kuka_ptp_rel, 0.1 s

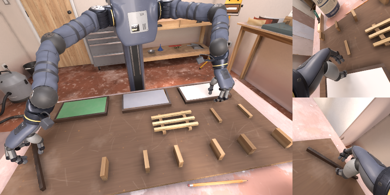R joints 77 50 -93 49 45 -65 87, 648 -604 55, 4 -12 -99, 34 -93 13, 31, tips 15 24 124, 24 70 125, 6 70 125, -10 40 66, -21 39 60. L joints 87 31 -104 73 72 -58 52, 660 179 63, -21 -1 -98, -98 -3 21, 31, tips 15 -24 124, 24 -70 126, 6 -70 125, -10 -40 66, -22 -39 60. Torso joints 630. Base. Camera 1025 -285 482, -74 24 -63, 36 93 -6

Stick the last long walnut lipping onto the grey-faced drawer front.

R: PTP_REL {A1 -0.05, A2 -0.13, A3 0.01, A4 -0.23, A5 0.03, A6 0.09, A7 -0.06}
R: GRIP(30.9)
L: PTP_REL {A1 -0.02, A2 -0.06, A3 0.01, A4 -0.11, A5 0.03, A6 0.01, A7 -0.05}
L: GRIP(30.6)
